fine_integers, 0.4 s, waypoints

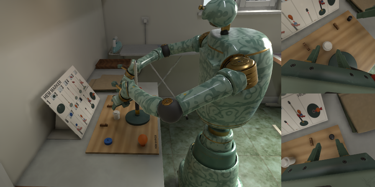R 633 -209 105, 59 -5 -80, -9 -100 -1, 48. L 600 29 116, 39 -46 -80, -76 -65 0, 52. Base. Camera 411 940 713, 6 -87 -49, -100 -5 -3
63297,-20855,10506,29565,-1408,9793,4809,60016,2912,11638,24945,-11542,8396,5241,0,0,0

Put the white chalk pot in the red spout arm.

64294,-22212,8315,29126,-2276,10026,4809,59992,2908,11674,24942,-11540,8399,5241,5,-3,4
